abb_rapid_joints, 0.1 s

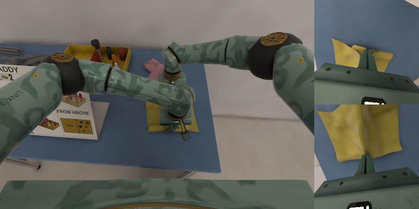R joints 87 5 -120 58 -94 79 -157, 497 -61 56, -16 -1 -99, -5 100 0, 3. L joints 78 -1 -109 90 97 -86 123, 346 -65 56, 2 0 -100, -3 100 -1, 3. Torso joints 421. Base. Head 0 57. Camera 110 0 594, 54 0 -84, 0 -100 0
T_ROB_R: MoveAbsJ [86.7,4.5,-120.1,57.5,-93.6,79.1,-157.0], vmax, fine, tool0;
T_ROB_R: g_MoveTo 2.6;
T_ROB_L: MoveAbsJ [78.2,-0.8,-108.6,89.9,97.4,-85.7,122.9], vmax, fine, tool0;
T_ROB_L: g_MoveTo 2.6;
Set_torso [420.8];
Set_base [0.0,0.0,0.0];
Set_head [-0.1,57.2];

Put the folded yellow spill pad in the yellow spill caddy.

T_ROB_R: MoveAbsJ [86.6,4.3,-120.0,56.9,-93.3,79.7,-157.7], vmax, fine, tool0;
T_ROB_R: g_MoveTo 4.9;
T_ROB_L: MoveAbsJ [78.2,-0.9,-108.6,89.8,97.5,-85.7,122.8], vmax, fine, tool0;
T_ROB_L: g_MoveTo 4.5;
Set_base [0.1,0.0,0.0];
